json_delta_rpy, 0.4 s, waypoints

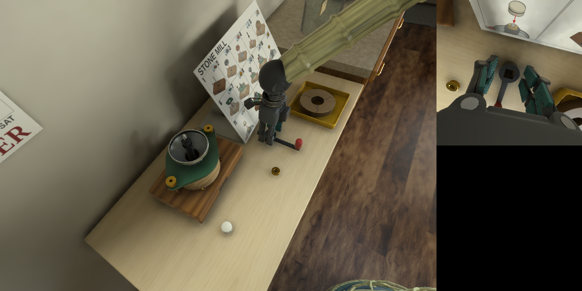R 731 -272 29, 0 0 -100, 6 -100 0, 54. Camera 526 183 675, 41 -41 -82, -80 -58 -12

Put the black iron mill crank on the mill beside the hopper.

{"arm": {"position": {"x": -0.2, "y": -0.1, "z": -8.9}, "rotation": {"roll": 0.0, "pitch": -0.1, "yaw": 0.0}}}
